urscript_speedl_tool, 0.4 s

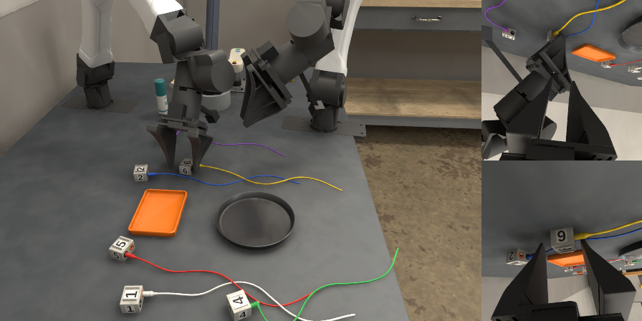R -117 447 625, -16 82 -55, 97 2 -25, 49. L 12 341 628, -81 58 -14, 19 3 -98, 26. Camera 464, 0 57 82, 100 1 0

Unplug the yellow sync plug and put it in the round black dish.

speedl(in_tool([-0.002, 0.004, 0.001, -0.01, -0.01, 0.01]), a=5) # right
rq_move(204) # right
speedl(in_tool([0.000, 0.000, 0.000, 0.00, 0.00, 0.00]), a=5) # left
rq_move(167) # left
